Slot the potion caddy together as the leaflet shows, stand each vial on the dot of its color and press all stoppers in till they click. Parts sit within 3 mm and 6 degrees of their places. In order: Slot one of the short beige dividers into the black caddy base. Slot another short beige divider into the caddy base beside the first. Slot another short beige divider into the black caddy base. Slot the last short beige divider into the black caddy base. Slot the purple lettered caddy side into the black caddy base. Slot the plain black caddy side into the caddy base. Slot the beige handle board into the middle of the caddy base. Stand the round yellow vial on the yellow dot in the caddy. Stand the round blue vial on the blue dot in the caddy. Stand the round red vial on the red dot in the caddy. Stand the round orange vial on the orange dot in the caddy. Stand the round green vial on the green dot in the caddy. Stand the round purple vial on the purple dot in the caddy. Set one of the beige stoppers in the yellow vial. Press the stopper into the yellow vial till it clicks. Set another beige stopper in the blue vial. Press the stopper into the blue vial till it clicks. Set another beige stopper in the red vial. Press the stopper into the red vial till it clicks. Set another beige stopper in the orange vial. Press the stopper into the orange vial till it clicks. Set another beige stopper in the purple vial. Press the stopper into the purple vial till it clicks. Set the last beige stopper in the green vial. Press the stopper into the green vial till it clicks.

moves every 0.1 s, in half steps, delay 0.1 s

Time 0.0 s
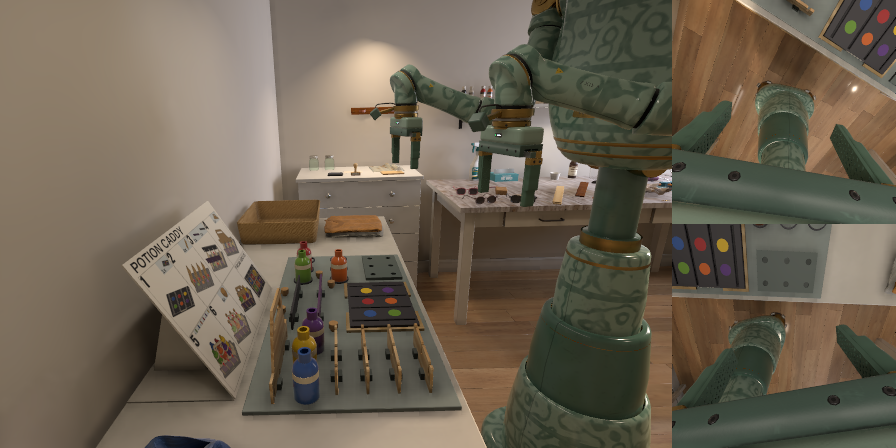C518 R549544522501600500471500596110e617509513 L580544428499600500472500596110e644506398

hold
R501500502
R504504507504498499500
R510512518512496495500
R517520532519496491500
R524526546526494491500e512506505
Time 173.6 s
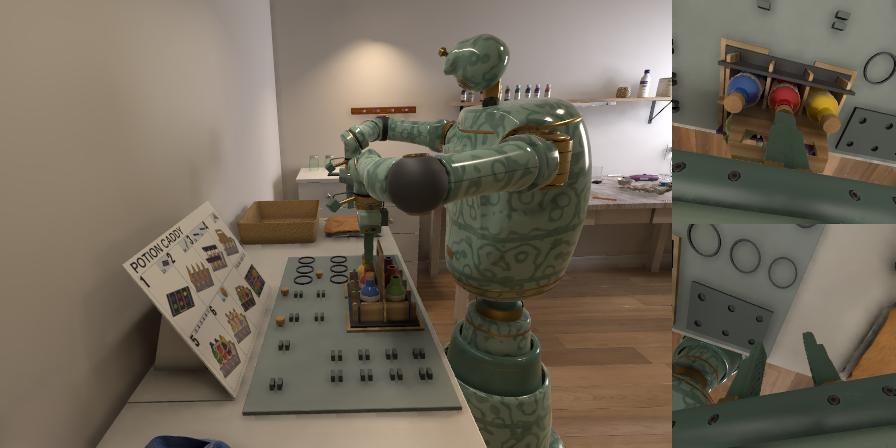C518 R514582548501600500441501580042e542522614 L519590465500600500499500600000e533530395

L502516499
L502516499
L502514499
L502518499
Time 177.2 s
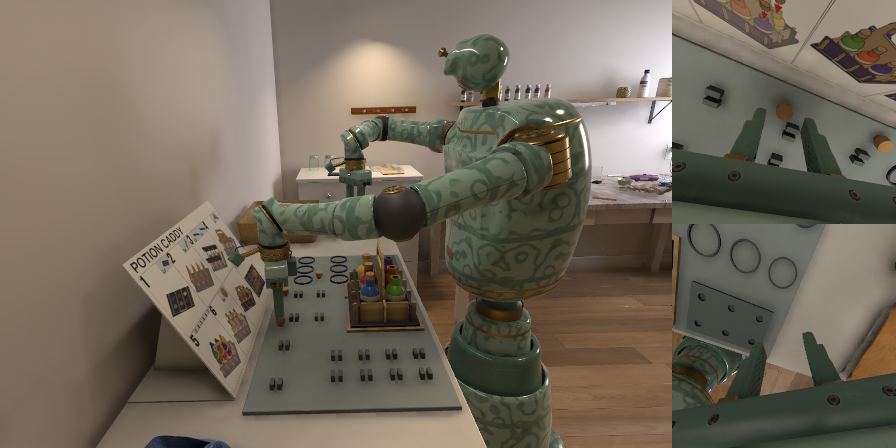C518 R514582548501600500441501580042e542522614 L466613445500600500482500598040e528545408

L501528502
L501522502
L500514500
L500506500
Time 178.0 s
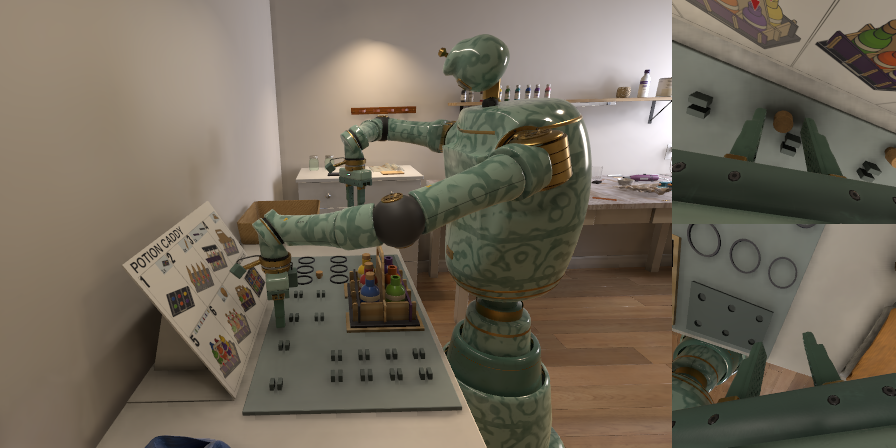C518 R514582548501600500441501580042e542522614 L466619445500600500481500598040e528549410

hold
hold
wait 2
L500490500
L501478502
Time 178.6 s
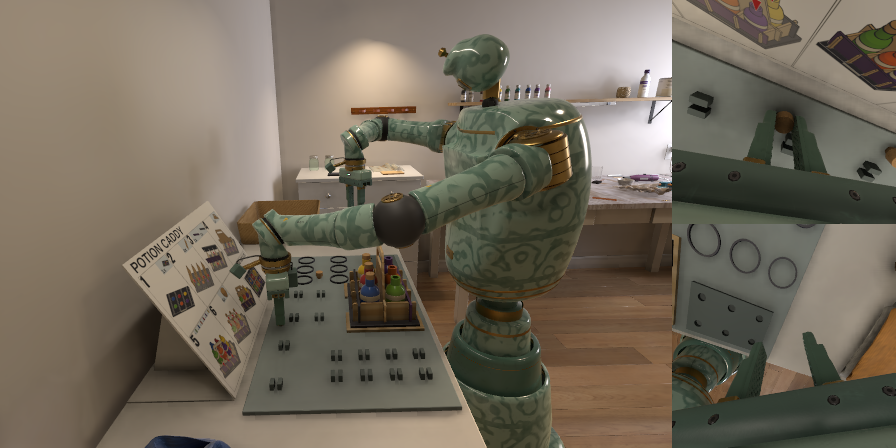C518 R514582548501600500441501580042e542522614 L466619445500600500481500598020e528549410

L507450502
L517424504
L539408511500504500500
L564406519502506499500
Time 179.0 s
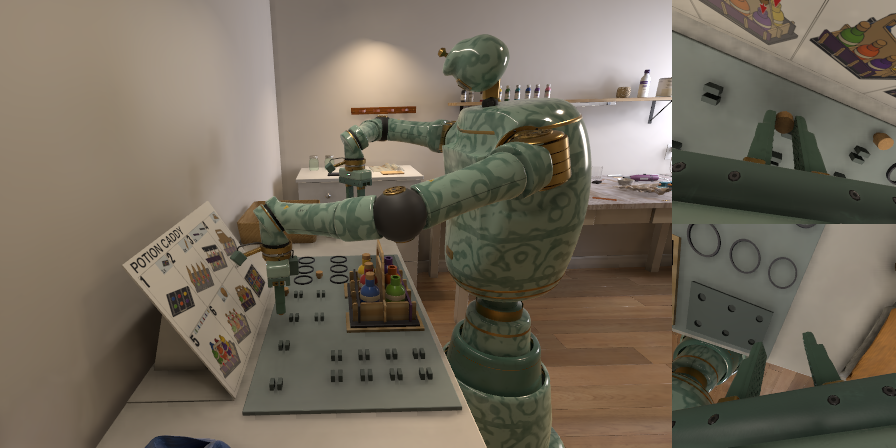C518 R514582548501600500441501580042e542522614 L468609446499600500481500598020e528544406

L583410523502506499500
L594414527500506497500
L600416530500508497500
L601418529499508496500
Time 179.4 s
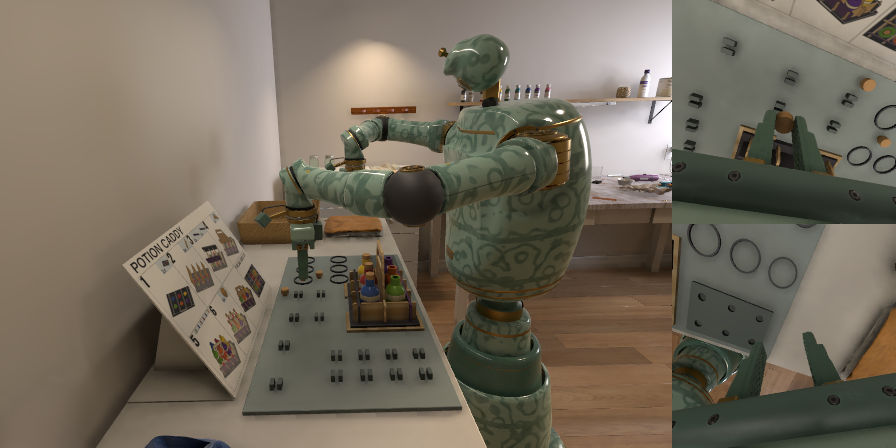C518 R514582548501600500441501580042e542522614 L483590450498600500486499599020e532534396

L605430531499508496500
L610444532500508497500
L617466534500508497500
L619486534500508497500e505480496
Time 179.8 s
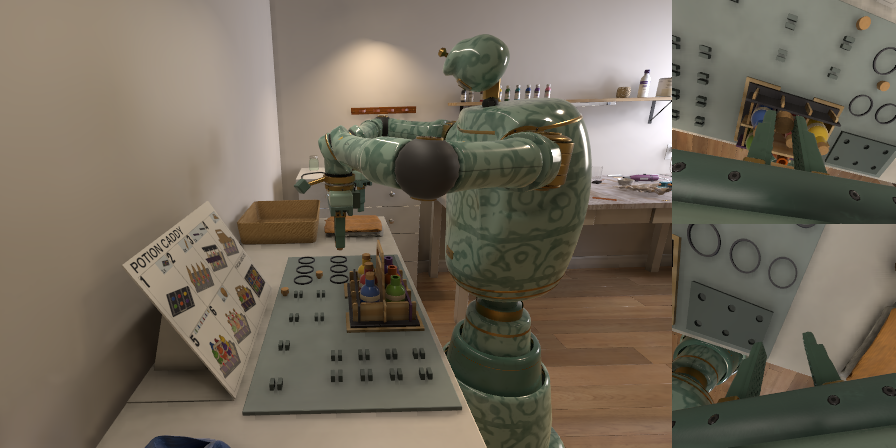C518 R514582548501600500441501580042e542522614 L505576457498600500492500600020e536522391

L612500532500508497500e498488504
L603508530500508497500e492494512
L575526523500506497500
L546544513
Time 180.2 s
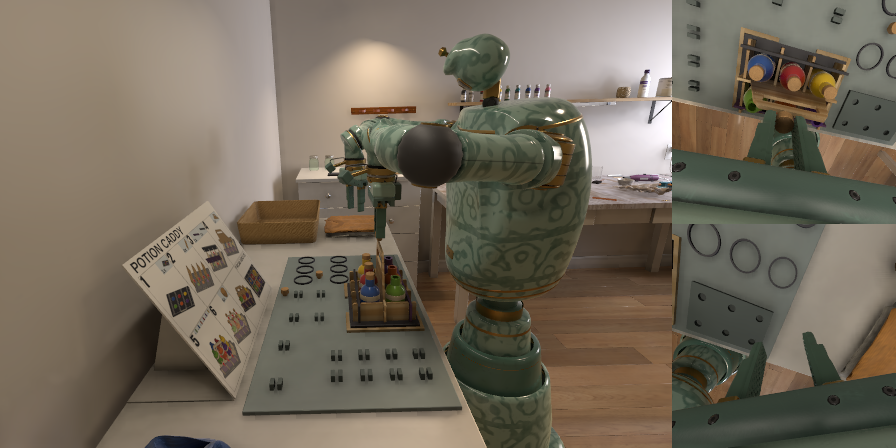C518 R514582548501600500441501580042e542522614 L528575464498600500497500600020e536519391

L522552507
L508546503
L503532500
L502516499
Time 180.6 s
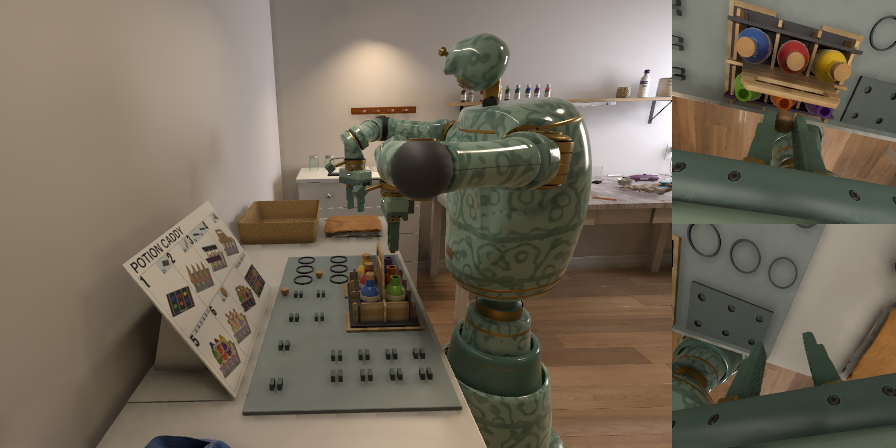C518 R514582548501600500441501580042e542522614 L534585466500600500498500600020e534525393

hold
hold
hold
L501506502
L500514503500502500500
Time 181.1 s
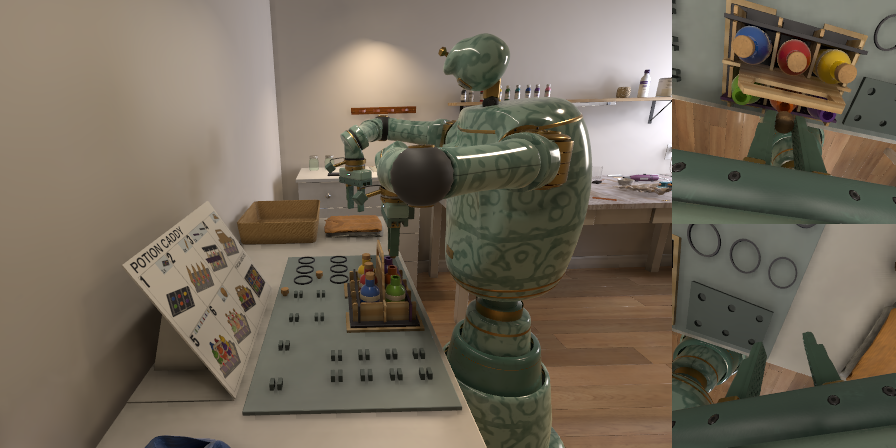C518 R514582548501600500441501580042e542522614 L534587466499600501498499600020e534527393

L498518501
L500518500
L500516500498500501500
L500514500
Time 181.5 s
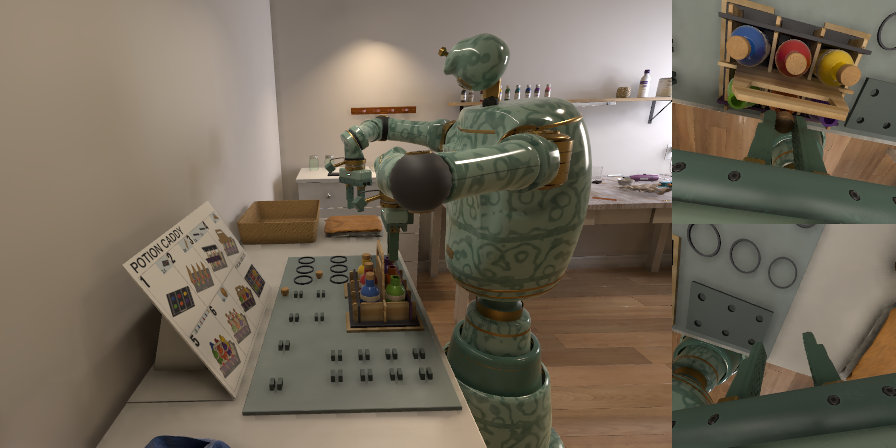C518 R514582548501600500441501580042e542522614 L534590466500600500499500600020e534529393

L501514502
L503514500
L502516499
L502516499
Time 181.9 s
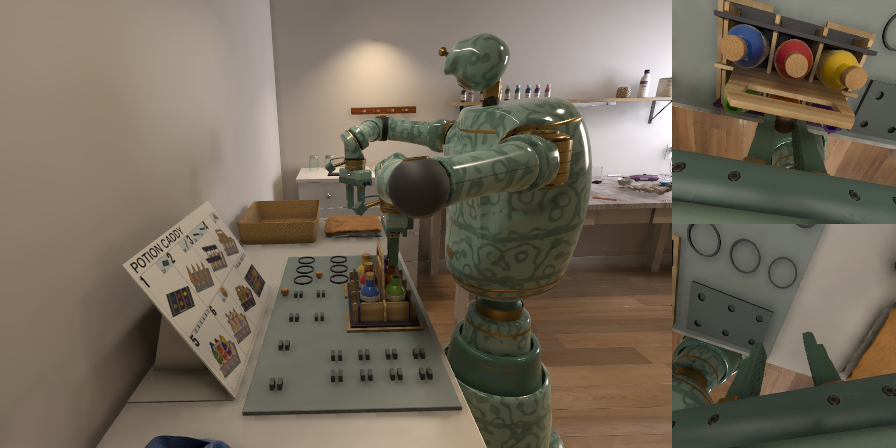C518 R514582548501600500441501580042e542522614 L534593466499600500499500600020e533531394

L500514500
L502514499
L502516499
hold
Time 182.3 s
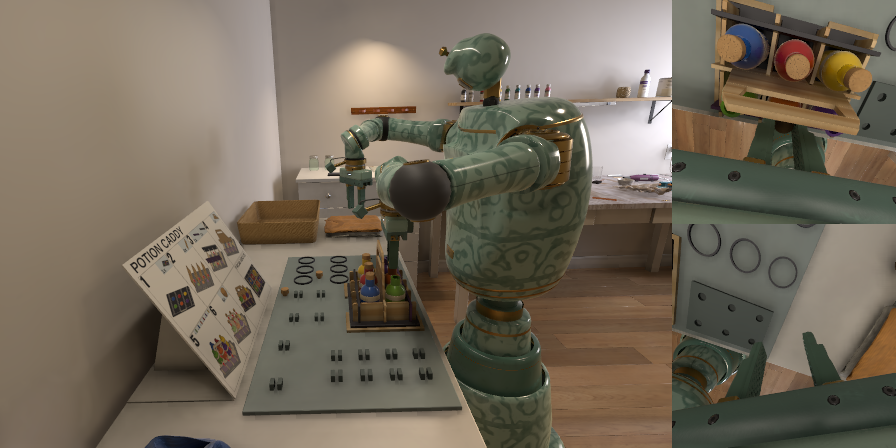C518 R515582548501600500441501580042e542522614 L534595466499600500499500600020e533533394

L502510499
L502504499
L500502500
hold
hold
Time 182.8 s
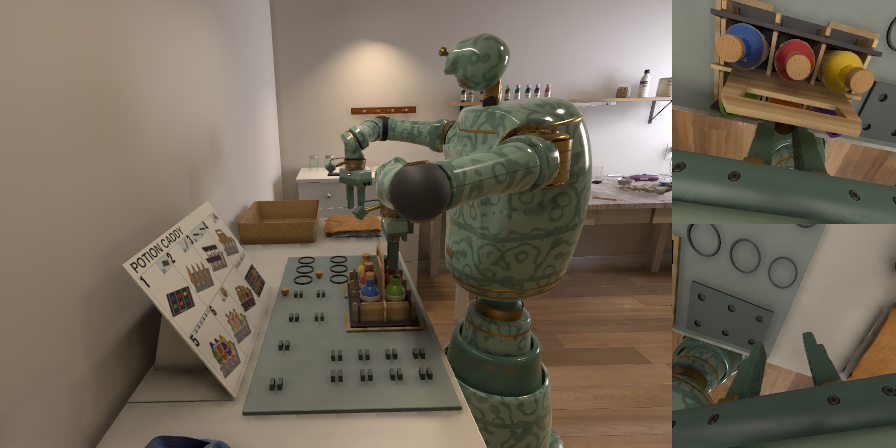C518 R514582548501600500441501580042e542522614 L534595466499600500499500600020e533533394

L502508499
L502512499502498499500e503518497
L502516499
L502518499
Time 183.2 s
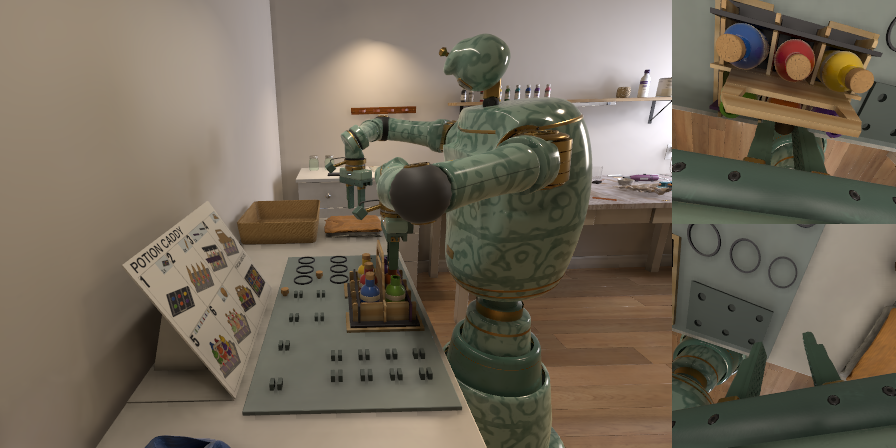C518 R515582548501600500441501580042e542522614 L534596466499600500499500600020e534533394

hold
hold
L502508499
L502500499
L502498499
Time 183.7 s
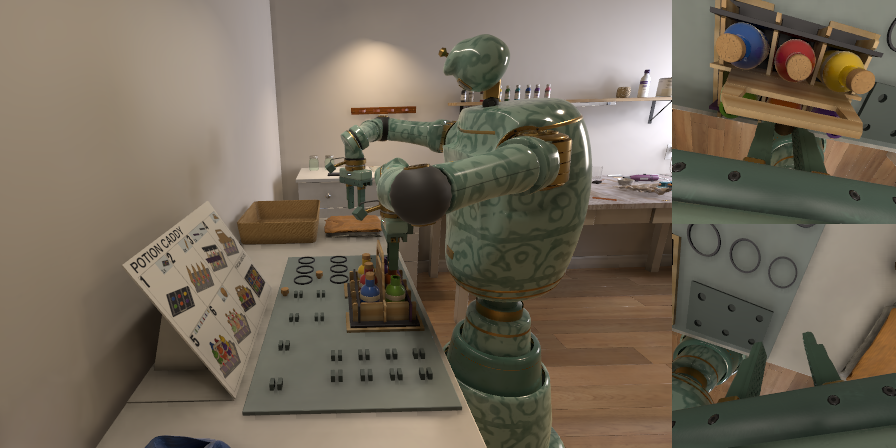C518 R514582548501600500441501580042e542522614 L534596466499600500498500600020e534534393

hold
hold
L503500500500500500512
hold
hold
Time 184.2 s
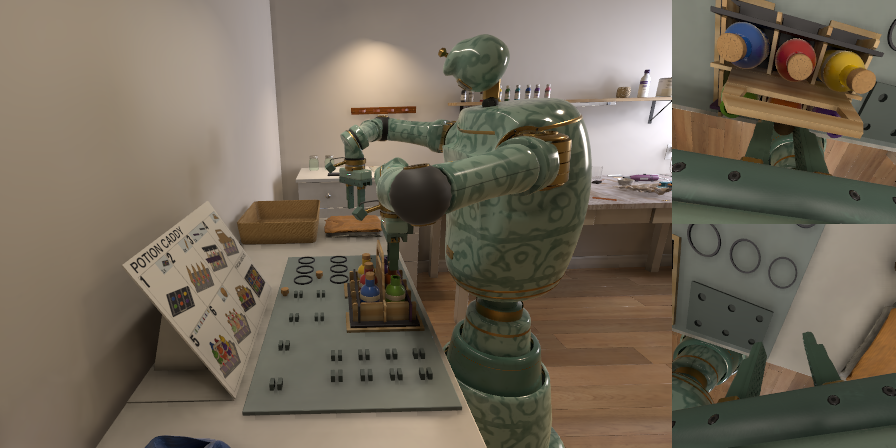C518 R514582548501600500441501580042e542522614 L534596466500600500498500600032e534534393

L500498500
L500492500
L500482500
L500476500498502501500
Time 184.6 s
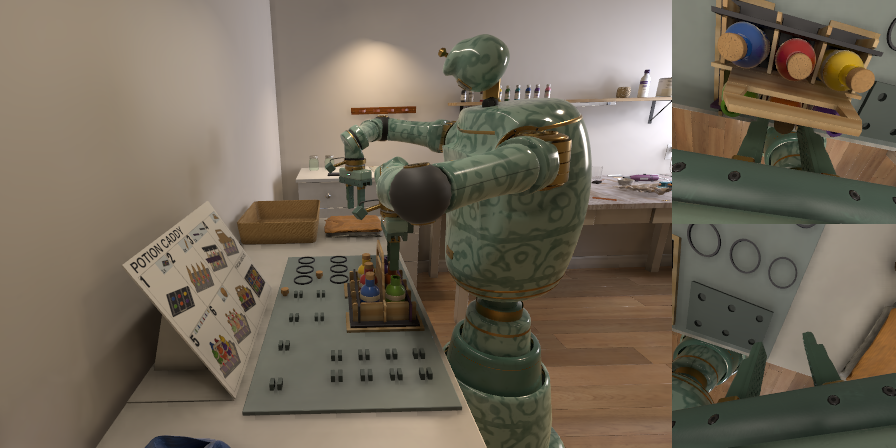C518 R514582548501600500441501580042e542522614 L534595466500600500498500600032e534533393

L500476500
L500482500
hold
L500496500
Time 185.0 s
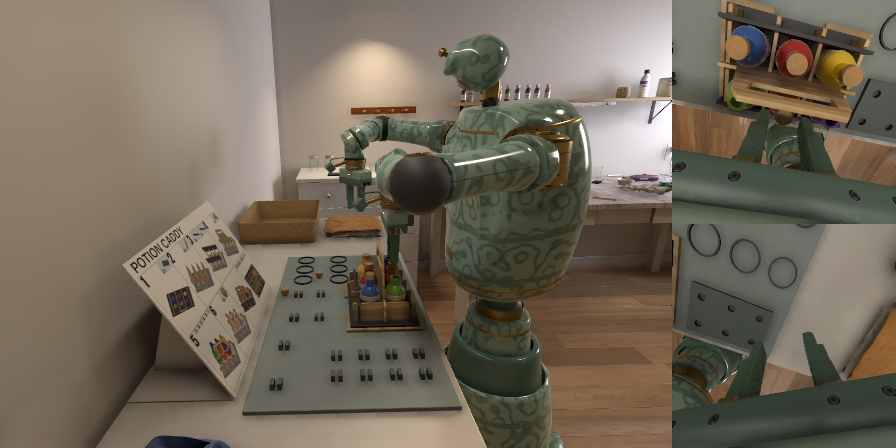C518 R514582548501600500441501580042e542522614 L534591466499600500499500600032e533530394

hold
L500500500500500500468
L502500499
hold
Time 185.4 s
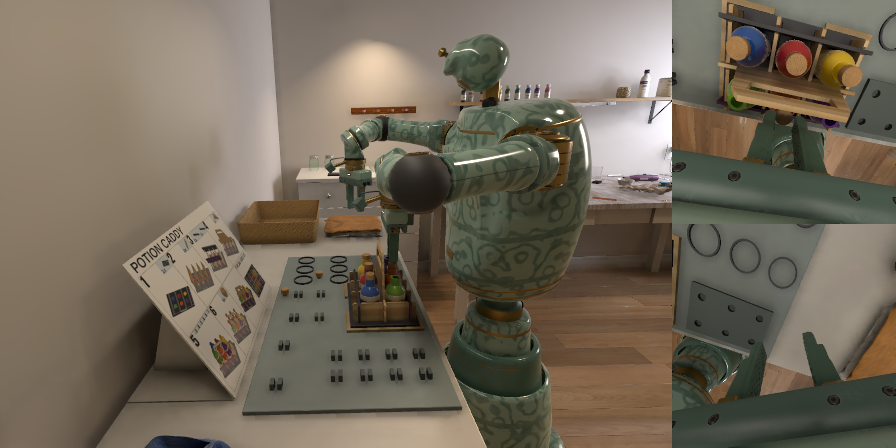C518 R514582548501600500441501580042e542522614 L534590466499600500499500600005e533529394

hold
L501504502
L501510502
L500514500
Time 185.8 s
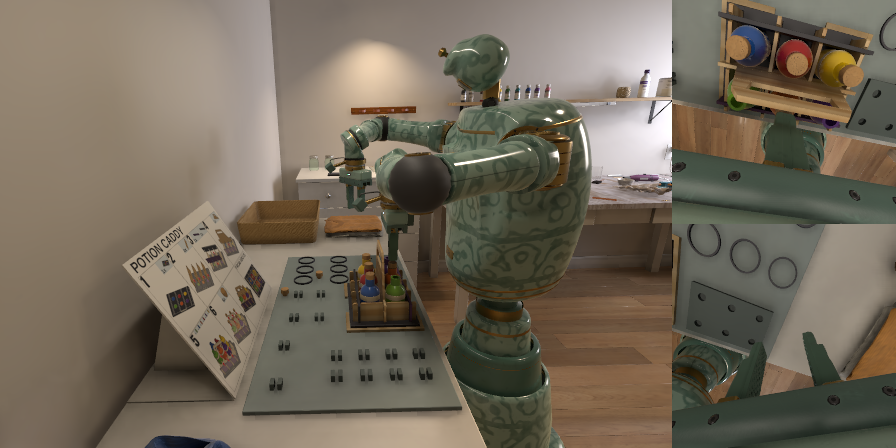C518 R514582548501600500441501580042e542522614 L534591466499600500499500600000e533529394

L502516499
L502514499
L502518499
L502520499
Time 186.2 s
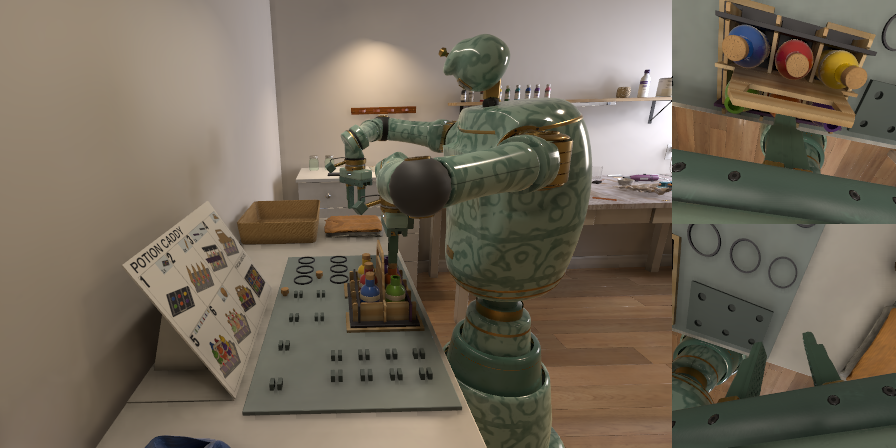C518 R515581548501600500441501580042e542522614 L534593466499600500499500600000e533531394

hold
L502516499
L502508499
L502496499
L502482499
L503476500
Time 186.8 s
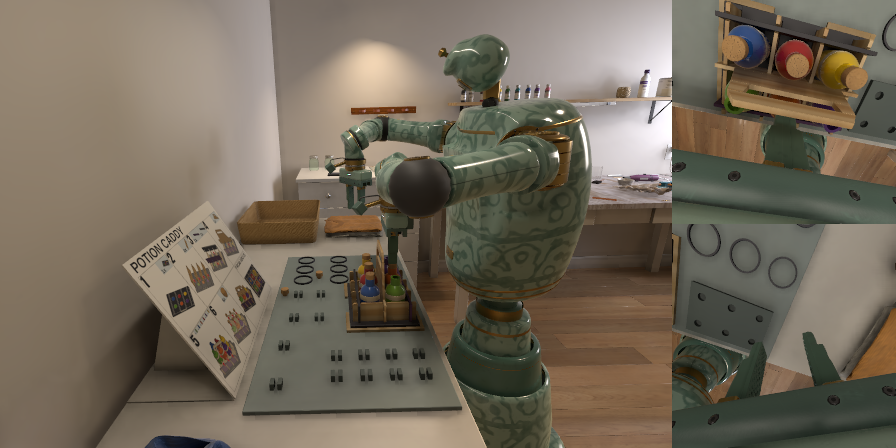C518 R514582548501600500441501580042e542522614 L534593466499600500499500600000e533531394

hold
L500494500
hold
hold
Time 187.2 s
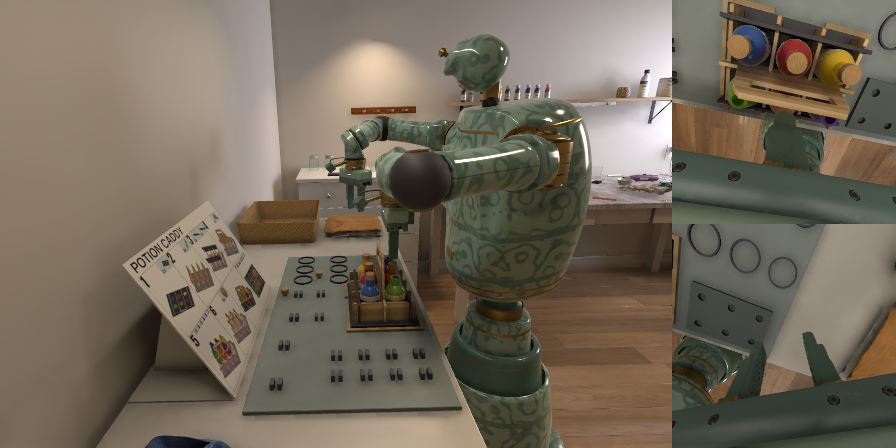C518 R514582548501600500441501580042e542522614 L534590466499600500499500600000e533528394

L501490502
L501478502
L497458503e500474503
L489442509e498464507
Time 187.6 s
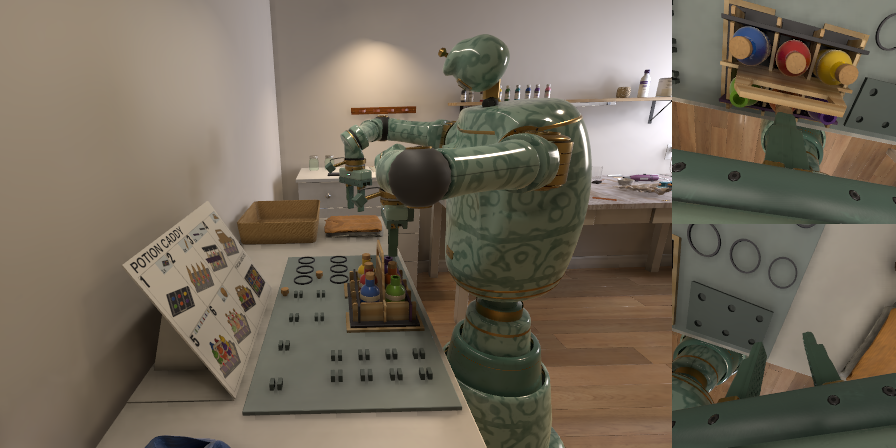C518 R514582548501600500441501580042e542522614 L534587466499600500499500600000e533526394

L471450525
L453472543499500498540
L433500560
L421520571
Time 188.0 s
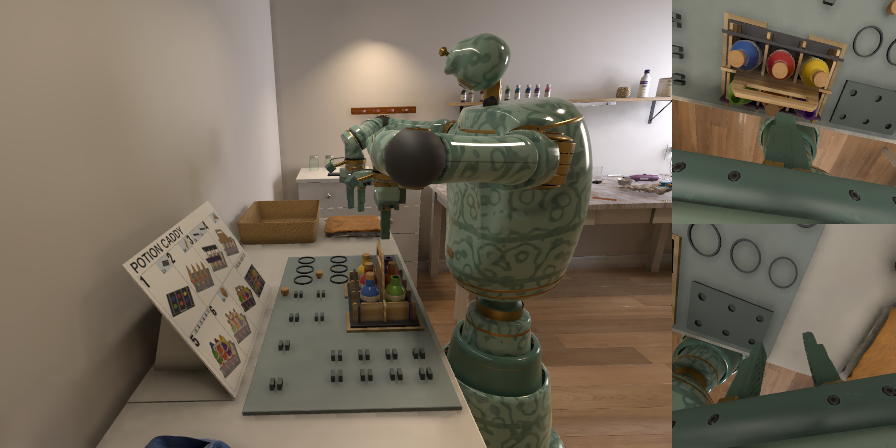C518 R515582548501600500441501580042e542522614 L528578471500600499499501600000e531520399

L419544572
L421562571e473562573
L423574567
L424576565503498503500
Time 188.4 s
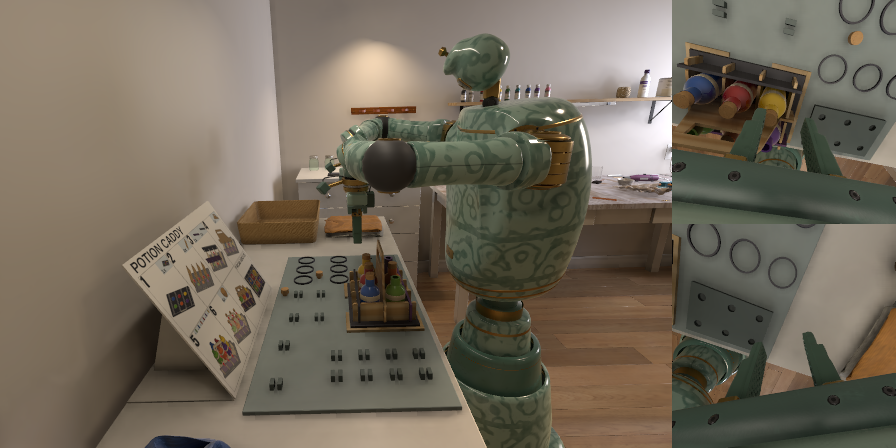C518 R514582548501600500441501580042e542522614 L511586485501600499499501600040e524528415

L426576567
L427576565
L433570560
L442560552
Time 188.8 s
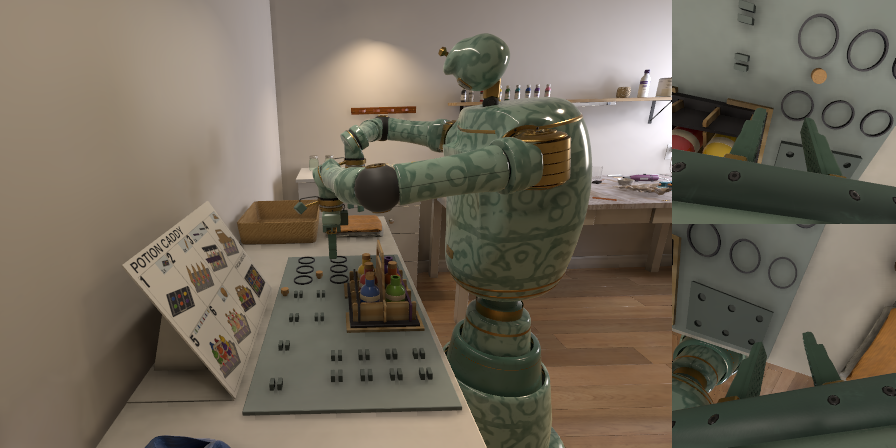C518 R514582548501600500441501580042e542522614 L495602499501600499498501600040e522540433

L461542534
L480522517
L492508507
L498502501501500502500
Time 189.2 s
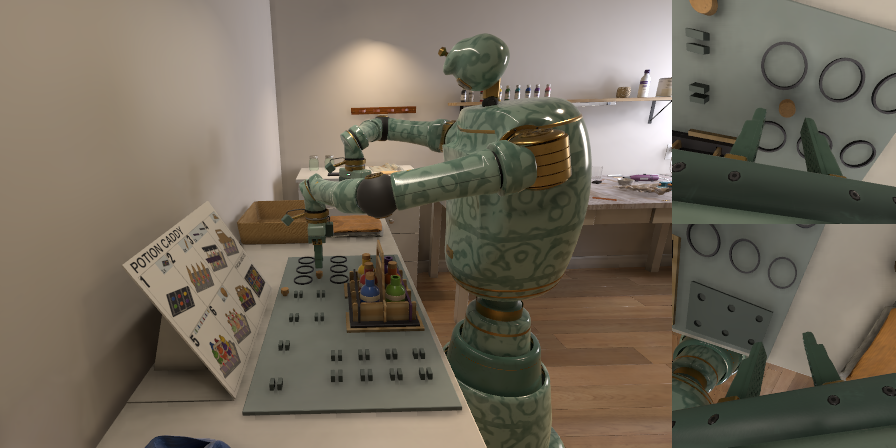C518 R514582548501600500441501580042e542522614 L486611507501600500498500600040e523546446

L500500500
L500500500
L500502500
L501512502
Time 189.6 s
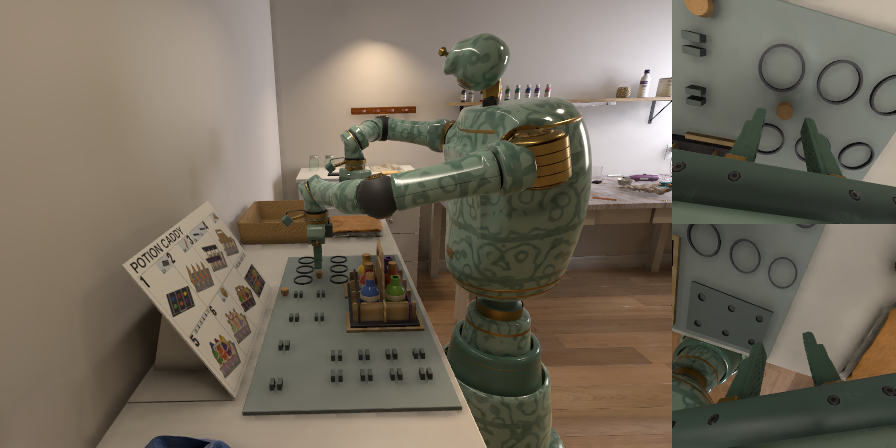C518 R514582548501600500441501580042e542522614 L485611507500600500498500600040e523547446

L501524502
L501530502
L501528502
L501522502
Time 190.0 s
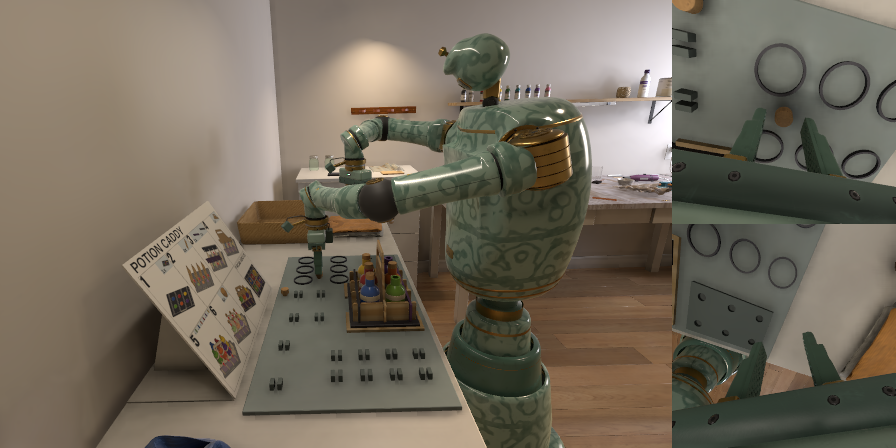C518 R514582548501600500441501580042e542522614 L485616508500600500498500600040e524549447

L502512499
L502506499
hold
hold
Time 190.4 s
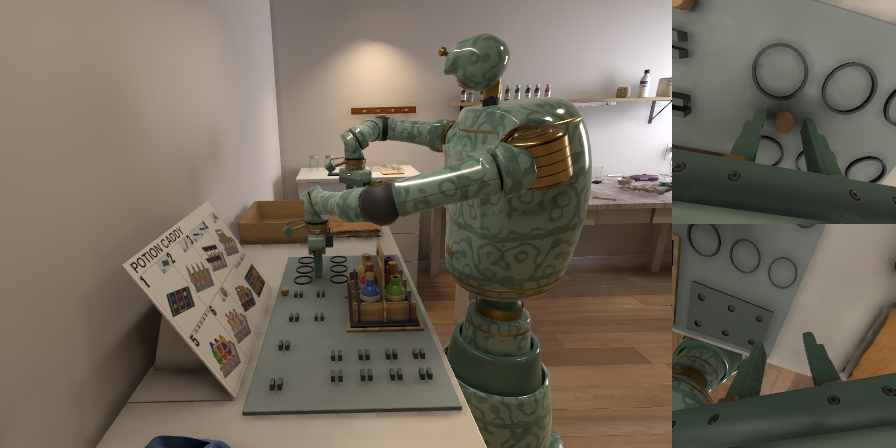C518 R514582548501600500441501580042e542522614 L485619508500600500498500600040e525551448

L500498500500502500460
hold
hold
hold
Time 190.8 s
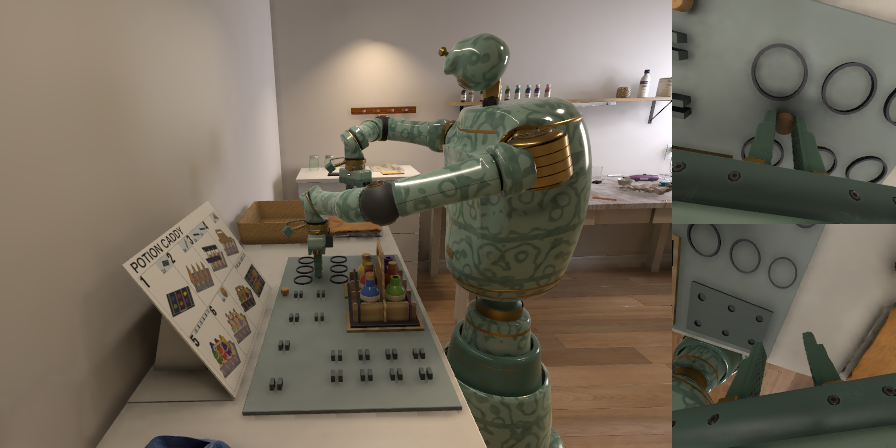C518 R514582548501600500441501580042e542522614 L485619508500600500499500600019e525551448

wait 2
L503490500
L503474500
L509444495
L519418489
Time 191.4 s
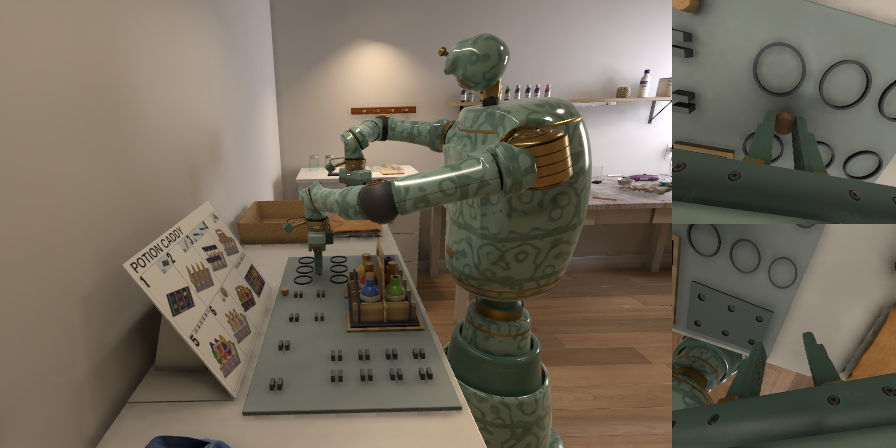C518 R514582548501600500441501580042e542522614 L486615508500600500499500600020e524550447

L543404476500500500500
L567402461
L584406451
L592410447
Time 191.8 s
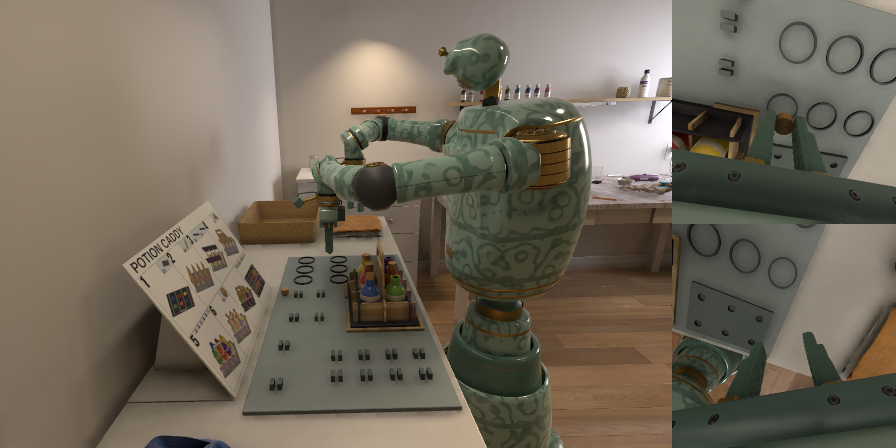C518 R514582548501600499441501580042e542522614 L496596502498600501499499600020e521539435

L596412446
L598418445
L602436441499498498500
L602464441
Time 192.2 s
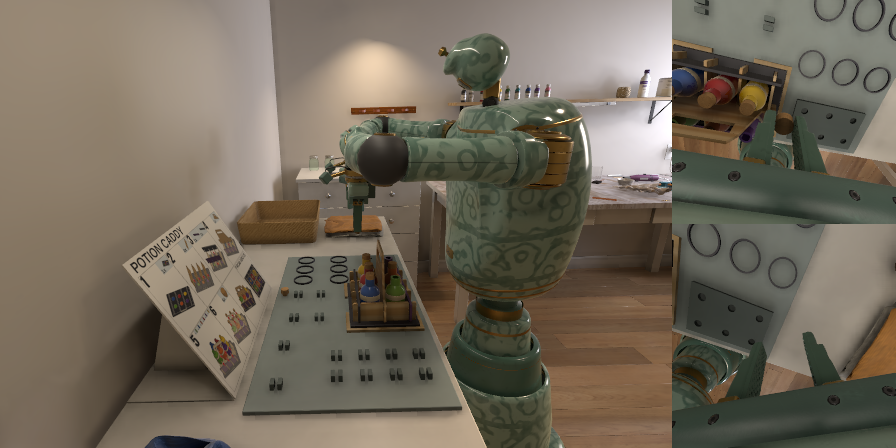C518 R514582548501600499441501580042e542522614 L516578491498600501499499600020e523524420

L589502450
L565534462e508522469
L537552479
L516552491
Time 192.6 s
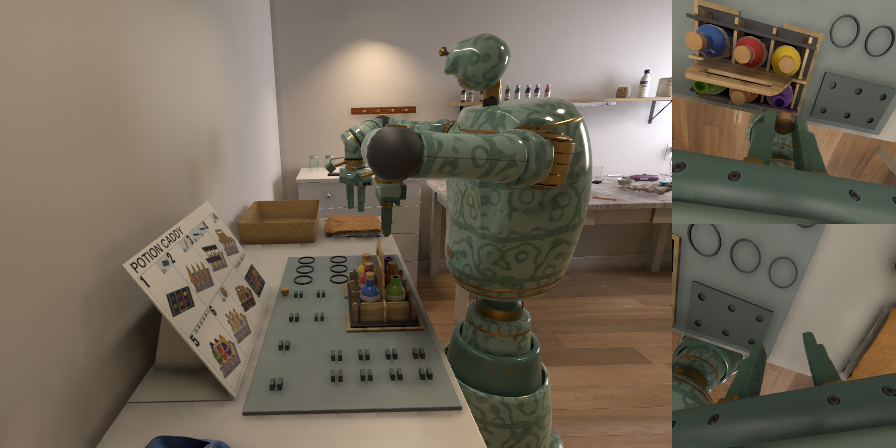C518 R514582548501600499441501580042e542522614 L532580481498600501498499600020e526520409

L506536498
L503518500
L500506500
L500502500
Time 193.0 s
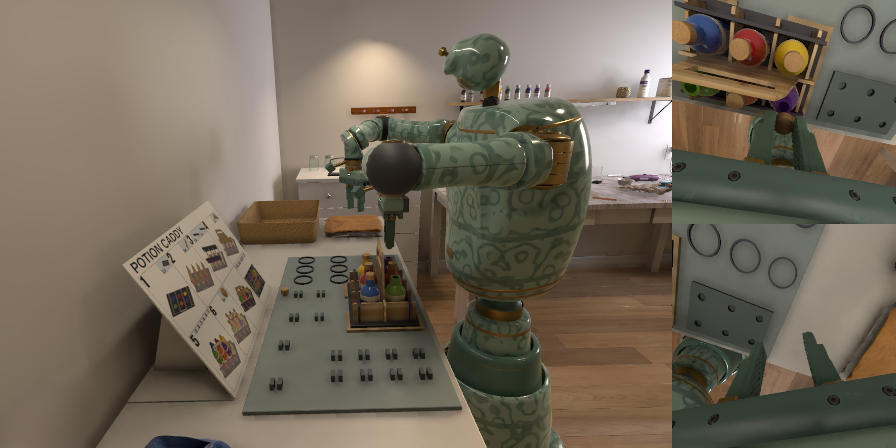C518 R514582548501600500441501580042e542522614 L533587481499600500498500600020e526526409

hold
hold
L500506500
L500512500499500498500
L500516500
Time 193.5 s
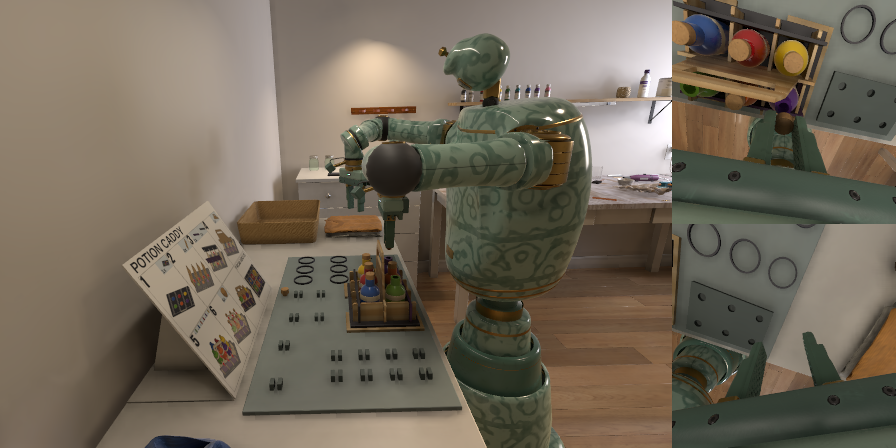C518 R514582548501600500441501580042e542522614 L533588481499600500498500600020e526527409

L500518500
L502516499
L502512499
L500512500
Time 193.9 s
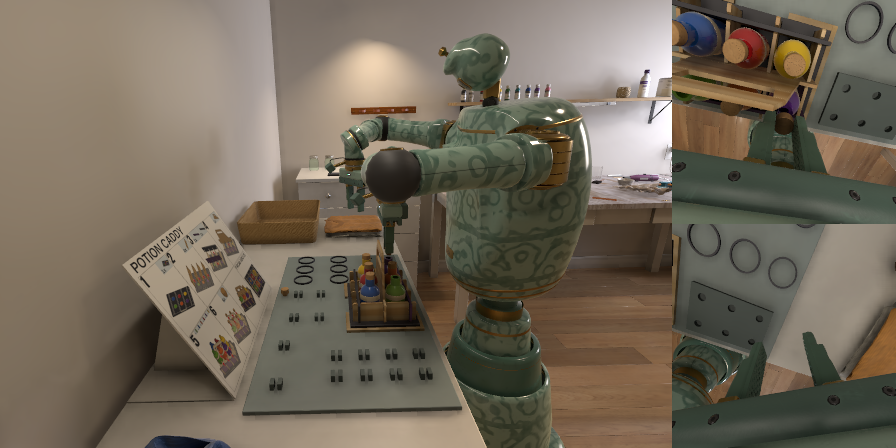C518 R514582548501600500441501580042e542522614 L533591481500600500498500600020e525529409

L500514500
L500516500500502500500
L502516499
L502514499
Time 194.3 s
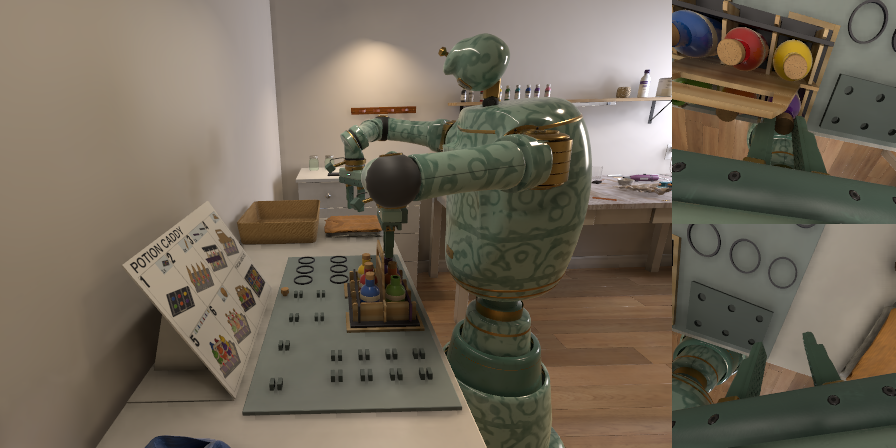C518 R514582548501600500441501580042e542522614 L533594481500600500499500600020e526532409

L502514499
L502516499
L502516499
L502510499
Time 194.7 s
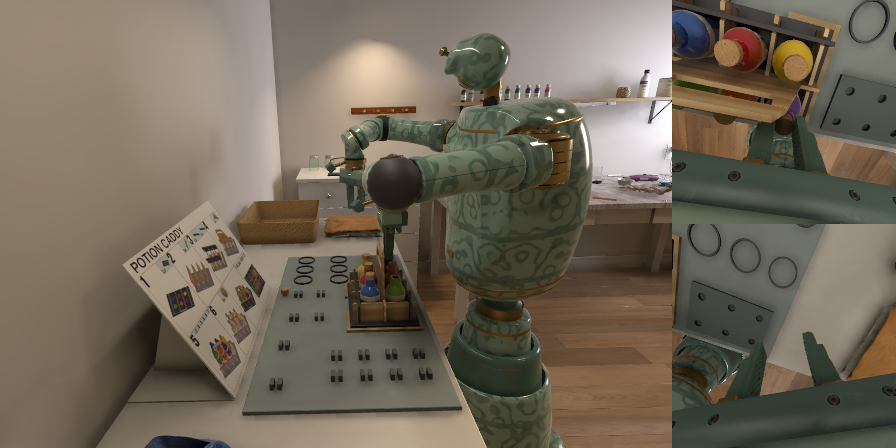C518 R515582548501600500441501580042e542522614 L533595481499600500499500600020e526533409

L502504499
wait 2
L502502499
hold
L502504499
L502508499e502514499
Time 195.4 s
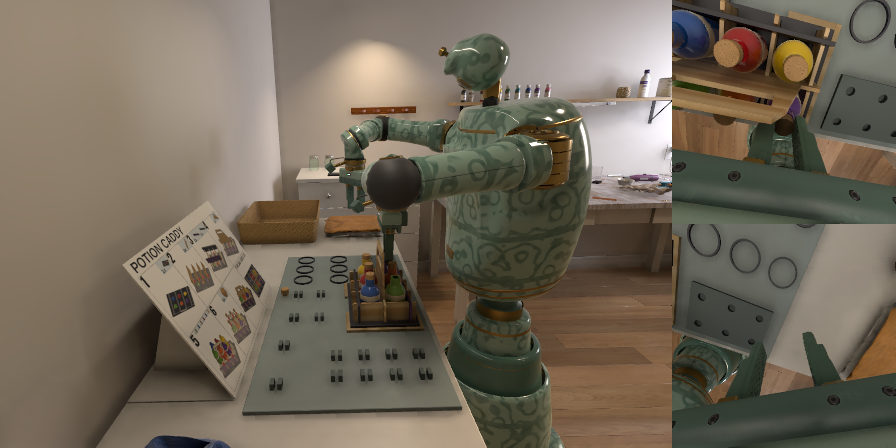C518 R514582548501600500441501580042e542522614 L533596481500600500499500600020e526533409

L502512499500498500500
L502516499
L502518499
L502518499
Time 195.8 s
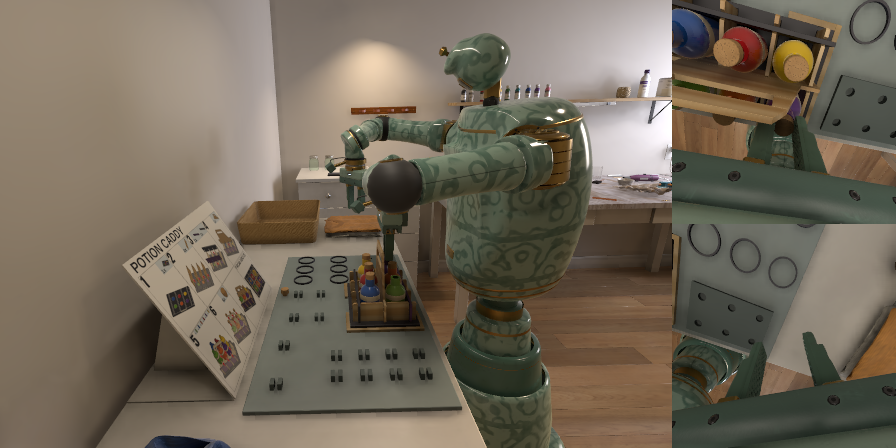C518 R515582548501600500441501580042e542522614 L533596481499600500498500600020e526534409

hold
L502510499
L502502499
L502500499
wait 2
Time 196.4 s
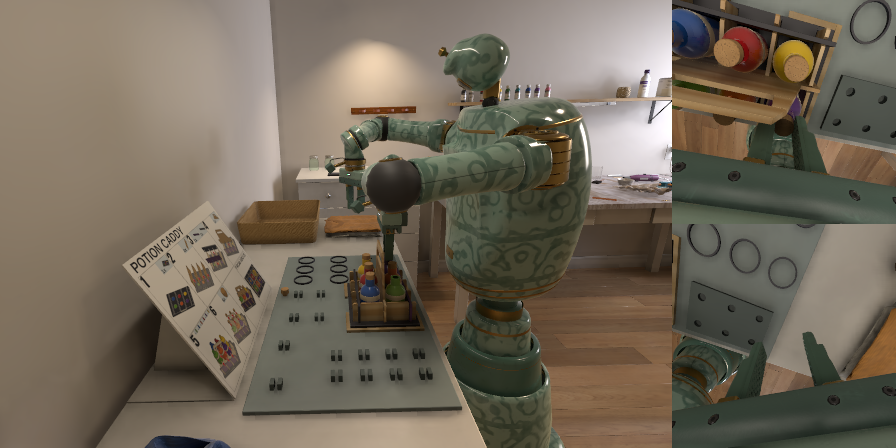C518 R514582548501600500441501580042e542522614 L533596481500600500498500600020e526533409

L502500499500500500512
hold
hold
hold
L500492500
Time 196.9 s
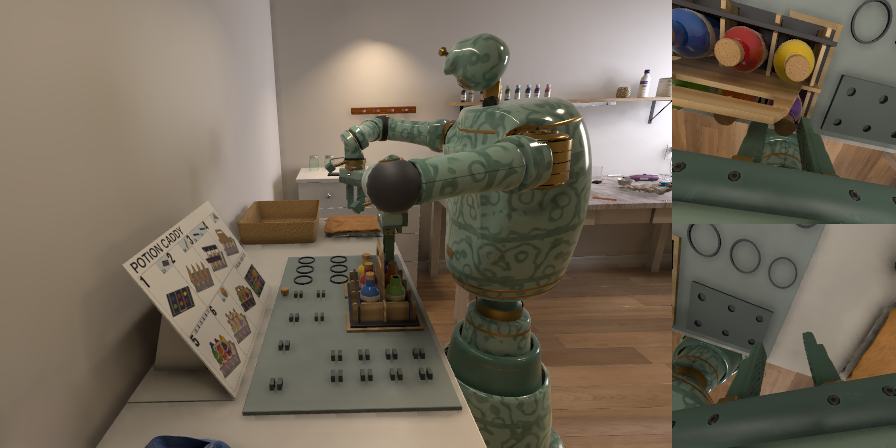C518 R514582548501600500441501580042e542522614 L533596480500600500498500600032e526533409

L500482500
L502476499500502500500
L503476500
L501482502
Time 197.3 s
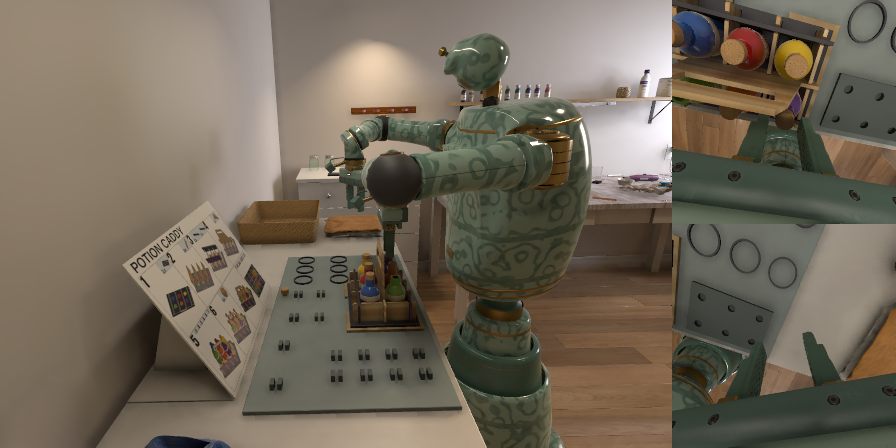C518 R514582548501600500441501580042e542522614 L533592480500600500499500600032e526531409

L501490502
L500496500
hold
hold
L500500500500500500468
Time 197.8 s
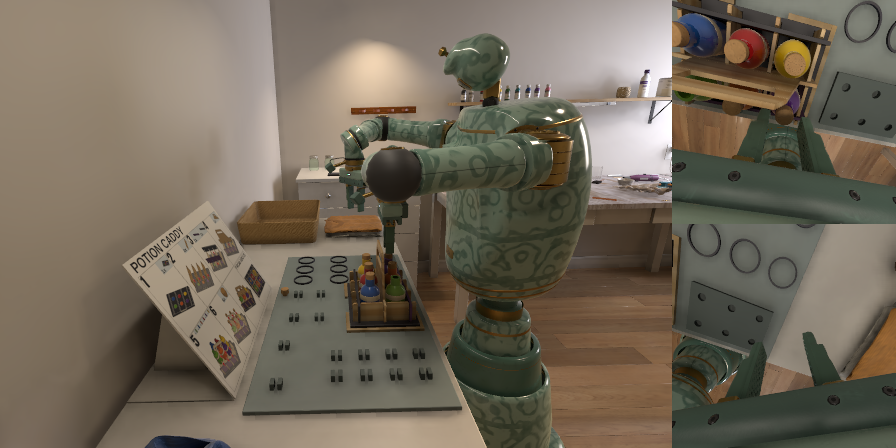C518 R514582548501600500441501580042e542522614 L533590481500600500499500600032e526529409

hold
hold
hold
L502502499
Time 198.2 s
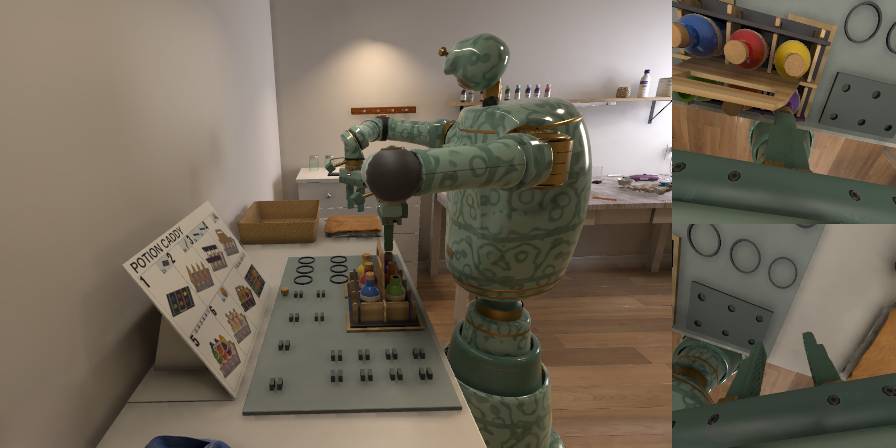C518 R514582548501600500441501580042e542522614 L533590481500600500499500600000e526529409

L502510499
L503514500
L501516502
L500516500
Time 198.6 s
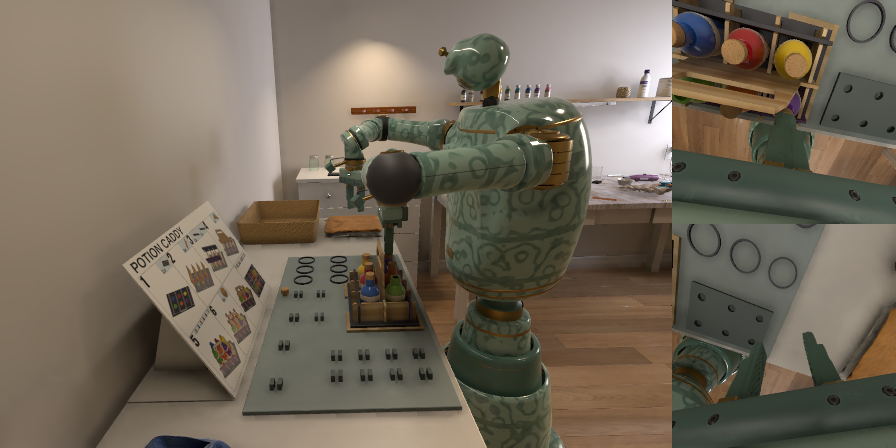C518 R514582548501600500441501580042e542522614 L533593481500600500499500600000e526530409

L502518499
L502520499
L500520500
L502516499
L502508499
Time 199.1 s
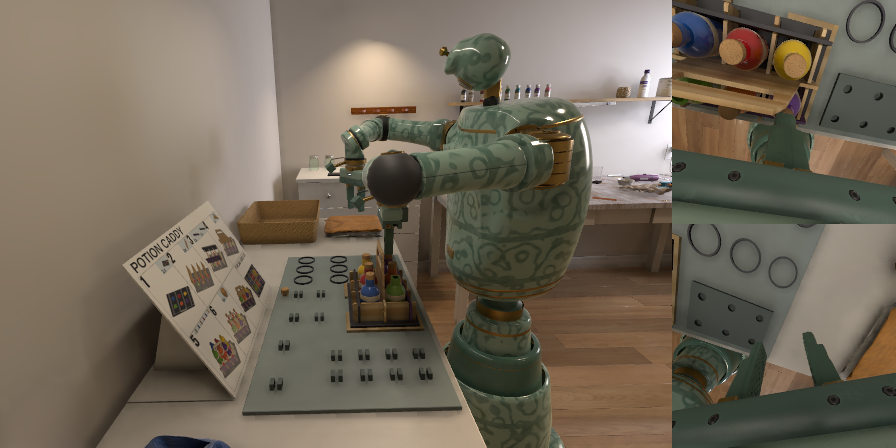C518 R515582548501600500441501580042e542522614 L533593481499600500499500600000e526531409

L502496499e500504497
L500482500
L500476500
hold
